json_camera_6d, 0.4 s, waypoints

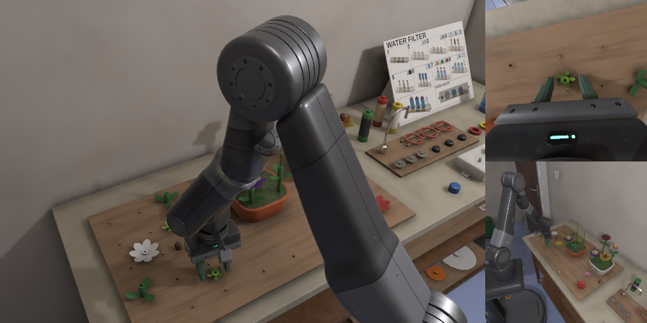R -63 244 927, 0 80 60, -90 26 -35, 49. Base. Camera 794, 0 -80 -60
{"arm": {"position": [-0.063, 0.244, 0.927], "rotation": [0.431, 0.546, -0.718, -0.902, 0.257, -0.346], "gripper": 0.049}, "base": [0.000, 0.000, 0.000]}

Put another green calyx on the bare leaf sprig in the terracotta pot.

{"arm": {"position": [-0.063, 0.246, 0.928], "rotation": [0.432, 0.546, -0.718, -0.902, 0.257, -0.347], "gripper": 0.038}, "base": [0.000, 0.000, 0.000]}
